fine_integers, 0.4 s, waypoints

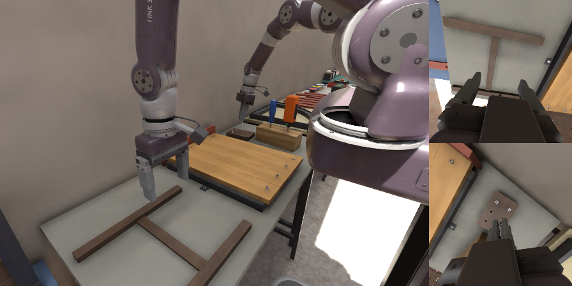R 551 -342 94, 12 12 -99, 73 -69 0, 8. L 376 284 134, 1 0 -100, -1 -100 0, 84. Base. Camera 59 528 406, 55 -72 -41, -80 -60 -1
55069,-34191,9428,-28146,-12096,-2406,784,37583,28416,13435,31409,-81,107,8359,0,0,0

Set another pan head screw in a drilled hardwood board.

56755,-20364,13192,-29995,-7339,-2453,0,37607,28472,13414,31391,-81,110,8359,-1,2,-3
